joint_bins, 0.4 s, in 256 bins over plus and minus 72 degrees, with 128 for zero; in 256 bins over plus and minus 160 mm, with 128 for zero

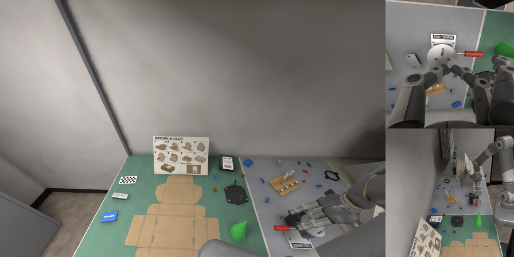R joints 54 17 10 120 -16 53 -162, 371 -297 234, -2 7 -100, -25 96 7, 4, tips 0 -15 175, 30 97 176, 0 13 177, -30 97 176. Torso joints 849. Base. Camera 23 181 911, 75 22 -62, 28 -96 0

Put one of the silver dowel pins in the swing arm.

127 133 128 129 129 121 131 0 128 128 128 128 128 128 128 128 128 128 128 128 128 128 128 128
